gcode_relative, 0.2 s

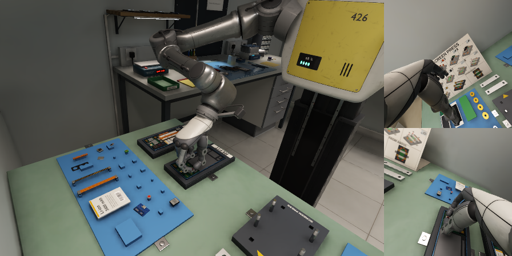R 526 -106 832, 5 19 -98, 99 -11 3, 0, tips 18 40 123, 19 62 124, 7 48 68, -12 46 60. L 589 306 1112, 0 0 -100, -100 0 0, 104, tips 9 10 133, 25 -112 135, 7 -113 135, -11 -113 131. Base. Camera 849 219 1229, -60 -63 -50, -75 65 7

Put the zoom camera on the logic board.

T1 G91 G1 X0.8 Y-0.2 Z-3.6 A0.0 B0.0 C0.3 S0.0
